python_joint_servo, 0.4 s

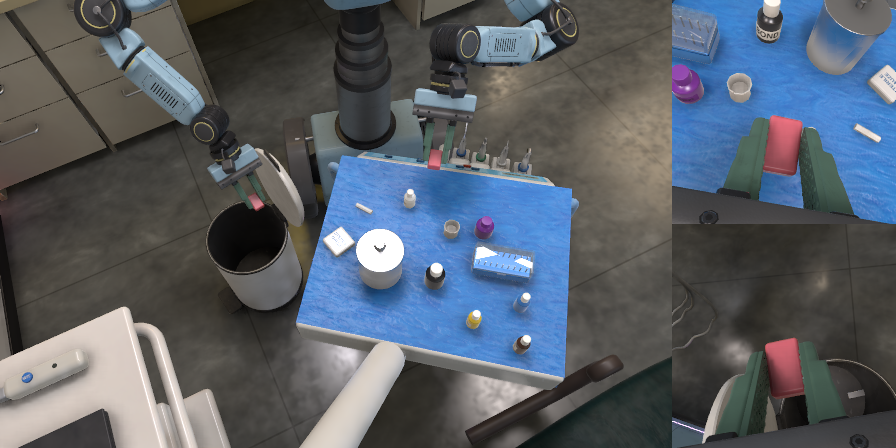R joints 69 73 -115 112 -149 23 50, 395 -327 658, 49 26 -83, 44 -90 -3, 24. L joints 47 28 -51 119 -151 85 42, 502 69 876, 66 -27 -70, -37 -93 0, 24. Torso joints 182. Camera 1084 -141 1743, -48 0 -88, 14 99 -8
right.servo_j([1.204, 1.270, -2.009, 1.955, -2.594, 0.409, 0.881])
right.gripper.move(0.024)
left.servo_j([0.828, 0.486, -0.898, 2.071, -2.638, 1.486, 0.732])
left.gripper.move(0.024)
torso.move(0.182)

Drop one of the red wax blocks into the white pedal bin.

right.servo_j([0.972, 1.210, -1.952, 1.693, -2.551, 0.238, 0.744])
right.gripper.move(0.018)
left.servo_j([0.795, 0.401, -0.999, 2.057, -2.667, 1.401, 0.670])
left.gripper.move(0.018)
torso.move(0.183)
